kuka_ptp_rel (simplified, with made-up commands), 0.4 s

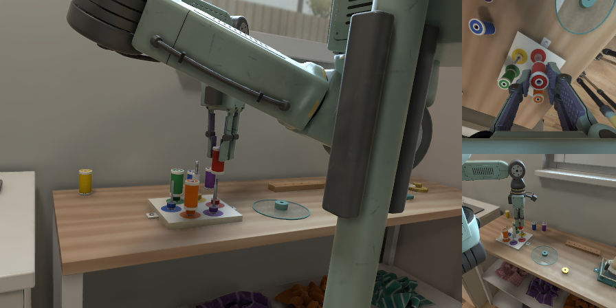R joints -77 109 74 127 65 91 8, 576 56 139, -1 0 -100, -86 -50 1, 27. Torso joints 618. Base. Camera -125 406 280, 87 -47 -18, -46 -88 9

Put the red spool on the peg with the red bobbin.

PTP_REL {A1 0.68, A2 -0.23, A3 0.88, A4 0.02, A5 0.69, A6 -0.45, A7 -0.41}
GRIP(22.4)
